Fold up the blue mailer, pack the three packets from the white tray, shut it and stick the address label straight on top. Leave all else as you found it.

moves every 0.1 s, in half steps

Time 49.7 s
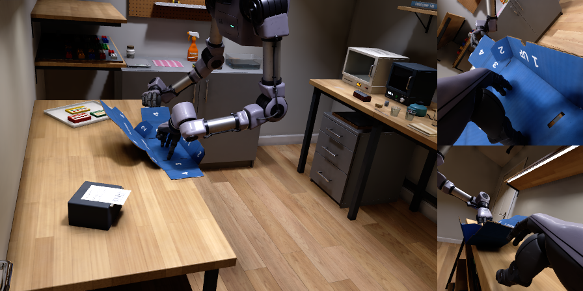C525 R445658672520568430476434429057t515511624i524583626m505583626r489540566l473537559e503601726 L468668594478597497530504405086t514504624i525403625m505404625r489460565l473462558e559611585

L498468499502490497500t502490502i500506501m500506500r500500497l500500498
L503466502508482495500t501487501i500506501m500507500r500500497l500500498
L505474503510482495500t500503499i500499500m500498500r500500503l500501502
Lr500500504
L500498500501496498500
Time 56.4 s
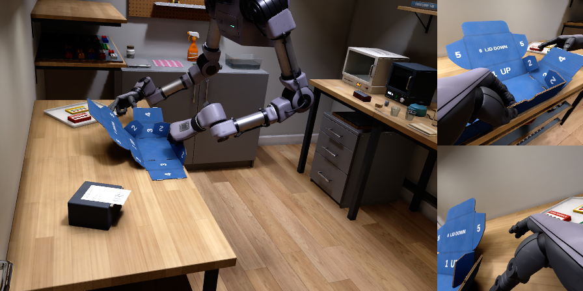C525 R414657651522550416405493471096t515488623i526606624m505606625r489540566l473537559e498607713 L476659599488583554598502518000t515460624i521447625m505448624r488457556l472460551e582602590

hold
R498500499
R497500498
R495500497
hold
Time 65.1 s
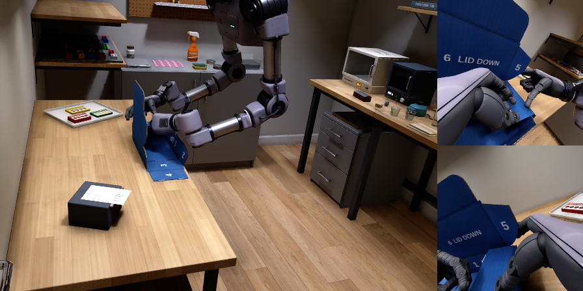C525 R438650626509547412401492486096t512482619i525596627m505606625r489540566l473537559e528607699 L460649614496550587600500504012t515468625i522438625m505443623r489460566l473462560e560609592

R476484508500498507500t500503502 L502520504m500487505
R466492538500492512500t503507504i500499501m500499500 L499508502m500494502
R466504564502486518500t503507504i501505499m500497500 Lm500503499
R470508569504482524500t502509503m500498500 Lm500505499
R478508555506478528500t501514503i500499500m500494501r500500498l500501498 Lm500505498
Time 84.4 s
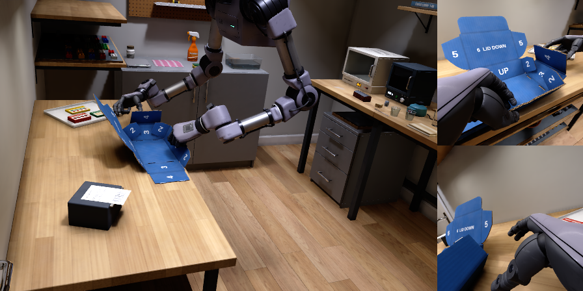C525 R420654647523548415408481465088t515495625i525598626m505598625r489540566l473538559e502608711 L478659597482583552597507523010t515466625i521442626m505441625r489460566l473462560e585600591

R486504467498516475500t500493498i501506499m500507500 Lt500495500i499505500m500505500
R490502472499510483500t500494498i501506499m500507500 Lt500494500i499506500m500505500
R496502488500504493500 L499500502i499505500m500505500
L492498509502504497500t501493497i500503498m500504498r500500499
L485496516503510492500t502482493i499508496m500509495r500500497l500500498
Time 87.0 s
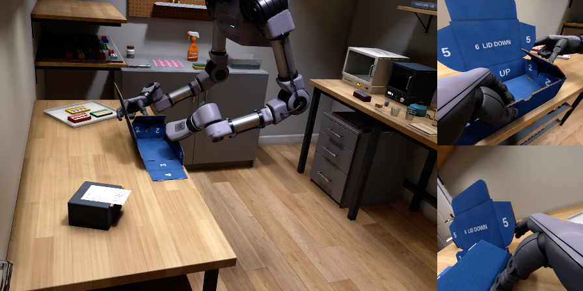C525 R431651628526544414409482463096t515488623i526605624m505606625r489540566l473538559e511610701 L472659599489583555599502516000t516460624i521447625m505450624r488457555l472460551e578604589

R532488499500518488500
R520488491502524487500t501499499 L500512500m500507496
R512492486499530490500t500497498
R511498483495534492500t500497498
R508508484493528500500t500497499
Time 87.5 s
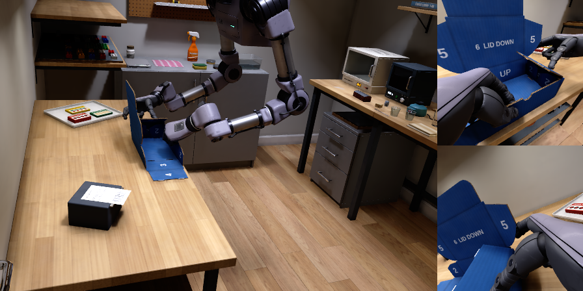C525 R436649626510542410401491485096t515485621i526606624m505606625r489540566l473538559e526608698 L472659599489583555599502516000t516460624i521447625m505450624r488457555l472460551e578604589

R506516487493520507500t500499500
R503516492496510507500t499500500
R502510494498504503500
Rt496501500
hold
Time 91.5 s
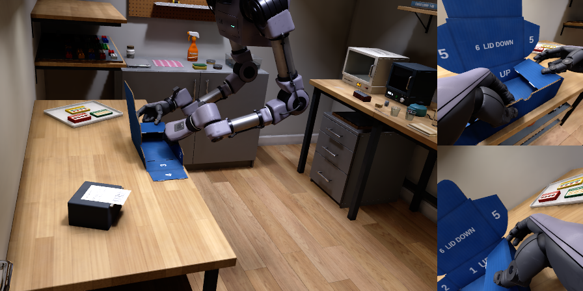C525 R442653627487538408401501514060t517507625i524582625m505583626r489540566l473538560e541604688 L472659599489583555599502516000t516460624i521447625m505450624r488457555l472460551e578604589

R506494499506504530500t498504500m500498500
R506494499503500533500t498504500i500497500m500497500
R505494496501498532500t498505500i500498500
R505496496501496532500i500497500m500497500
R505496496502494530500t498505500
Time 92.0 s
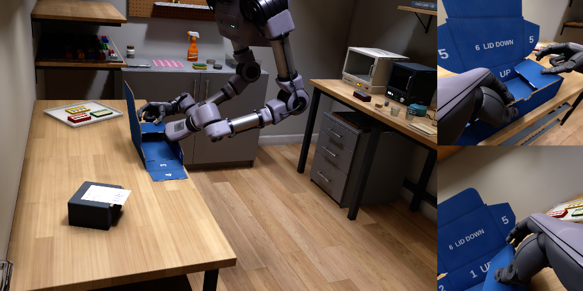C525 R443651627479535409404475513052t518511625i523579625m505578626r489540566l473538560e543603682 L472659599489583555599502516000t516460624i521447625m505450624r488457555l472460551e578604589

R505498496502490525500t498504500i500496500m500497500
R504500493505484522500t497504500m500497500
R504500493507482519500t497504500i500496500m500496500
R504502493507480514500t497504500i500496500m500496500
R503502492508480510500t497504500i500496500m500496500
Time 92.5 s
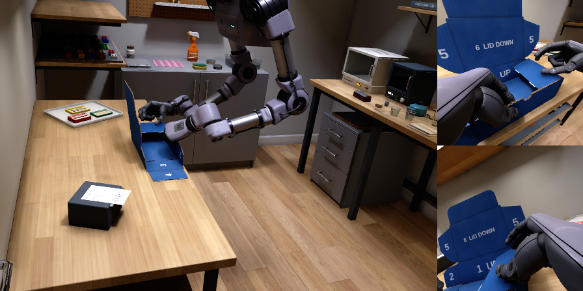C525 R445650625486536408409460498039t519518625i523573625m505573626r489540566l473538560e540605685 L472659599489583555599502516000t516460624i521447625m505450624r488457555l472460551e578604589

R498504492512478500500t497504500
R497504493515478491500t497504499i500498500m500498499
R495506497517484485500t498511497i500494499m500494498r500500498l500500498
R496506499514490483500t498517496i499491498m500491497r500500497
R496506499512496482500t498513497m500493498r500500497l500500497
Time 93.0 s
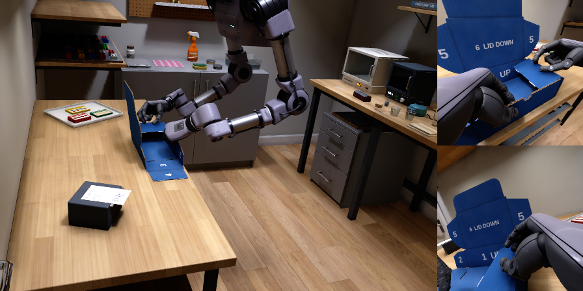C525 R445651624503547412406470481017t517534622i522564624m505567624r489540563l473538558e535606692 L472659599489583555599502516000t516460624i521447625m505450624r488457555l472460551e578604589

R497506498509500482500t498492502i500505501m500504501r500500502l500500501
R500508500507502486500m500505502
R501510503505500492500m500506502 Lt501473487m500509495
Rm500506503
R499510502t500499500
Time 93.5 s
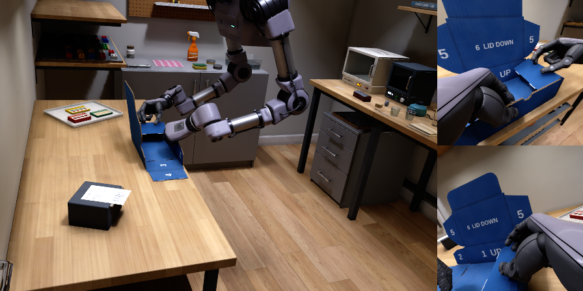C525 R445651624506550414404478480031t515523624i523570625m505568624r489540566l473538559e535606694 L472659599489583555599502516000t516460624i521447625m505450624r488457555l472460551e578604589

Rm500506503
Rm500507503
R499508502502500497500t500501500i500499500m500504502
R497506501509492494500t500504500i500498500m500501501
R493504500518484490500t500509499i500496500m500498500r500500497l500500498
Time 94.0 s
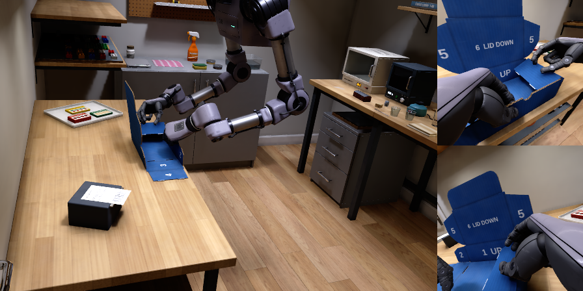C525 R445651624510553416405481476028t515526624i522569625m505568625r489540566l473538559e534606695 L472659599489583555599502516000t516460624i521447625m505450624r488457555l472460551e578604589

R492502502521480490500t501509498i500496499m500496499
R493504503520478491500t500498500i500501500m500502501r500500501l500500501
R495504504520474494500i500502500m500502501
R495504504522474495500
R495504504520474499500 Lt500473487m500508495
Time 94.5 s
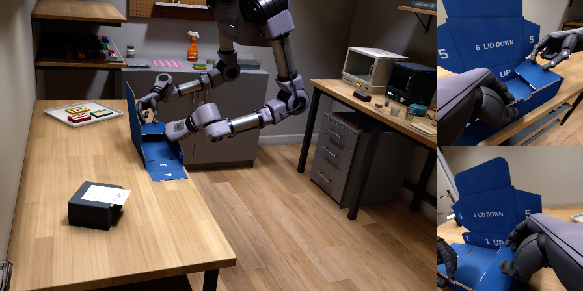C525 R444650624529566430411491455027t515526624i522569625m505568625r489540566l473538559e522608703 L472659599489583555599502516000t516460624i521447625m505450624r488457555l472460551e578604589

R495506504519474500500m500501501
R497506505518474502500
R497506505519474503500m500501501
R497506505522474507500m500501501
R498506503522474510500
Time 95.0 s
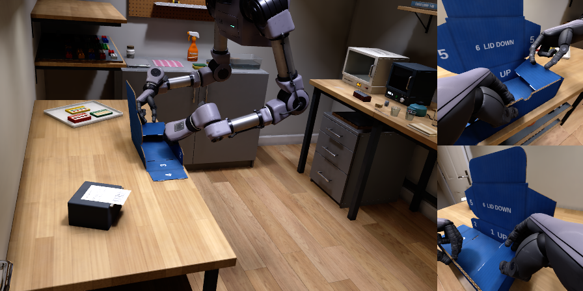C525 R444650624540577449424496435028t515526624i522569625m505569625r489540566l473538560e512610704 L472659599489583555599502516000t516460624i521447625m505450624r488457555l472460551e578604589

R499506504521476511500m500500501
R499506504520476513500i500501500
R499508504519476515500t500504499i500499500m500497499r500500499l500500499
R499508504516476515500t500508498i500497499m500495498r500500497l500500497
R499508504512478518500
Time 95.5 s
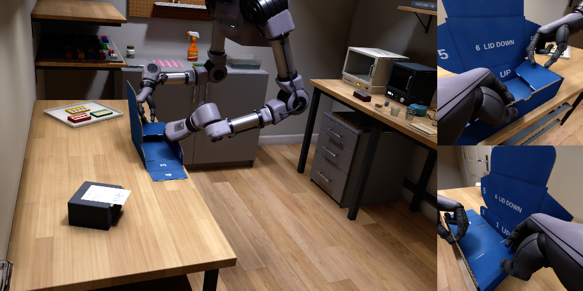C525 R444651625537588469440497420022t516531623i522567624m505569625r489540564l473538557e507611701 L472659599489583555599502516000t516460624i521447625m505450624r488457555l472460551e578604589

R500508507510478518500t500505499i500497499r500500497l500500498
R500508507506480520500i500498500m500495499r500500497l500500498
R502510508502480523500l500500498
R502512508498480525500m500495499r500500497l500500498
R502514508495480526500t499499501m500496500l500501498
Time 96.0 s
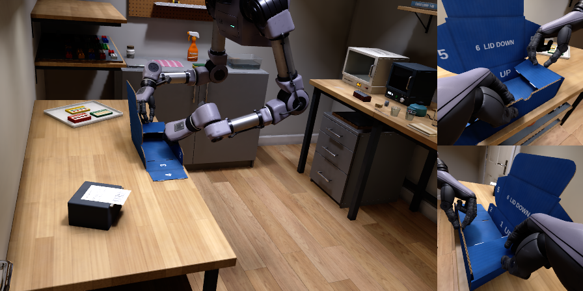C525 R444651626523594475457486411017t517534622i522564624m505568624r489540560l473538554e508611701 L472659599489583555599502516000t516460624i521447625m505450624r488457555l472460551e578604589

R502516508492482523500t499497502i500501501m500497500r500501498l500501498 Lt499473487i499515493m500508496
R503518507487484523500
R504520505482486520500t497495502r500501500
R505522503478486519500t496493502r500501501l500500501
R503524502474488519500t495491503m500501500r500500503l500500502
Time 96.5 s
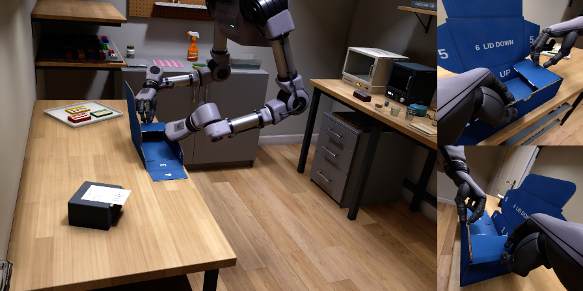C525 R444651627510592462473466410010t521540620i522566625m505565625r488542559l473539553e511610703 L472659599489583555599502516000t515460624i521447625m505450624r488457555l472460551e578604589

R501526503469492518500t494488503i500501500r500499505l500499505
R502526501469494515500t494487504r500499506l500499506
R501526498471496512500t493484505m500500501
R501524496481498507500t492480506
R500524493492500505500t491477507
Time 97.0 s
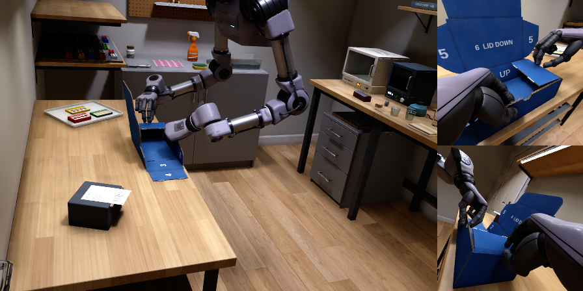C525 R444652628505581442481444419008t521544618i522567625m505566626r489540565l473538560e513610703 L472659599489583555599502516000t515460624i521447625m505450624r488457555l472460551e578604589

R501522491t490472507
R501520491501502503500t489469507
Rt488465507
R499522490t487463507
Rt491473507i500499500
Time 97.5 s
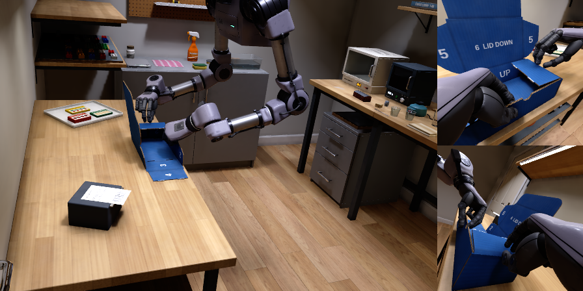C525 R444652627504581441481443420009t520542620i522566625m505566626r489541566l473538560e514609703 L472659599489583555599502516000t515460624i521447625m505450624r488457555l472460551e578604589

R499522490509504497500t490473506
R499520487518506490500t492479506m500499500
R495516485524508485500t492477506
R495514485525510483500t493481505
R497512486527510484500t493480505
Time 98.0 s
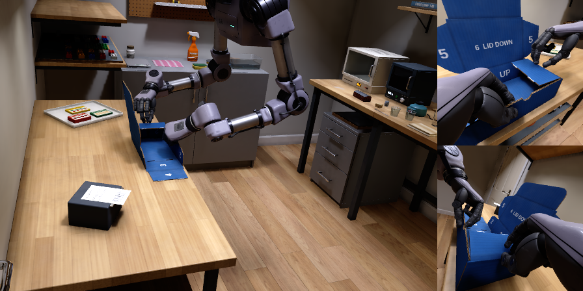C525 R443651626511589455470460413013t519537621i522566625m505565625r489541566l473538560e512610704 L472659599489583555599502517000t515460624i521447625m505450624r488457555l472460551e578604589

R499512487527510484500t492481505
R499512490527508484500t494484504
R500512493528508483500t494484503m500502501
R501512496528508483500t495484502m500504502
R501510496527508484500t500498500m500505503
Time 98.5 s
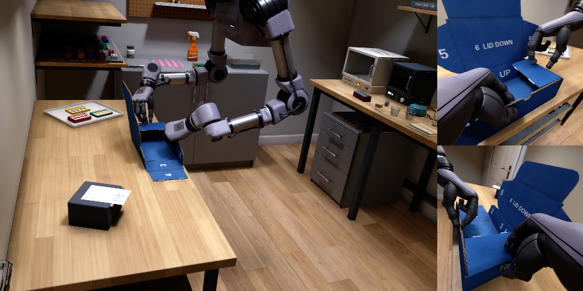C525 R442651625521594475460485410030t512519626i522566625m505562623r489541566l473538560e508611700 L471659599489583554599502516000t515460624i521447625m505450624r488457555l472460551e578604589

R502508497528504487500t503507499m500506504
R503508499528500490500t503507499i500502500m500508504
R504510501528492497500t502504499m500509504
R506510502525486502500i500502500m500511504
R508512503522480507500m500511505
